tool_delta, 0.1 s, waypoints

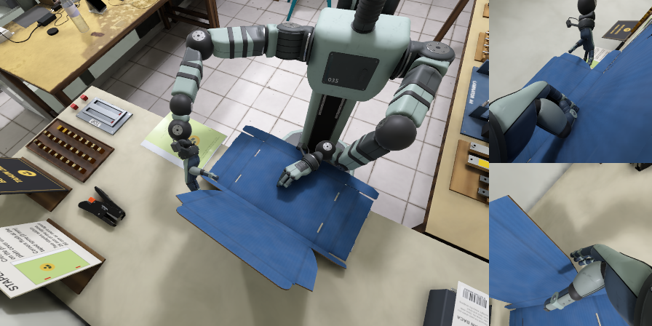R -156 690 291, 78 21 -60, -54 71 -45, 81, tips 13 -11 103, 18 89 104, 4 90 105, -10 91 102. L 71 798 347, -59 69 -42, 56 72 40, 0, tips 18 -37 68, 14 -40 104, 5 -36 63, -9 -34 56. Base. Camera 1606, -6 87 48, 100 6 0

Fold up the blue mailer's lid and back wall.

R500501501500500499500t501500500i500500500m500500500r500500500 L499508510499499501500t501500500i504515493m500499500r500501500 B500500500
